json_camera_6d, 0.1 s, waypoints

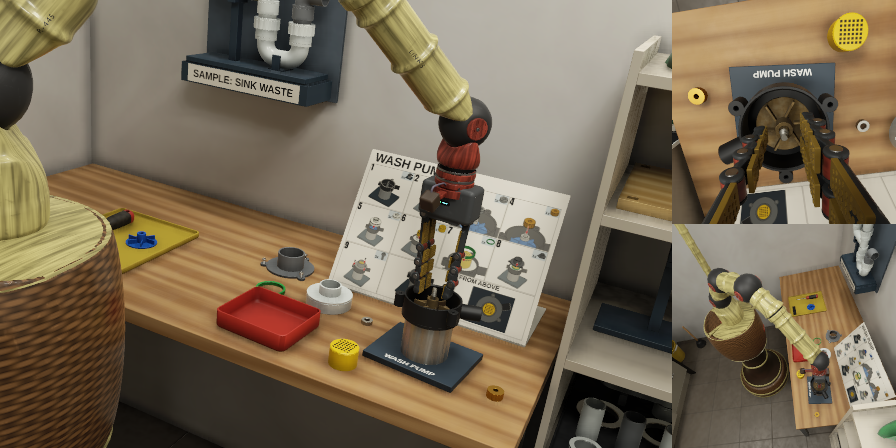R 169 99 1238, -12 93 35, -84 -28 47, 34. Base. Camera 666, 11 -93 -36
{"arm": {"position": [0.169, 0.099, 1.238], "rotation": [-0.533, 0.242, -0.811, -0.838, -0.283, 0.467], "gripper": 0.034}, "base": [0.000, 0.000, 0.000]}

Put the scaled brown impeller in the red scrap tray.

{"arm": {"position": [0.168, 0.116, 1.245], "rotation": [-0.529, 0.243, -0.813, -0.841, -0.281, 0.463], "gripper": 0.034}, "base": [0.000, -0.001, 0.000]}
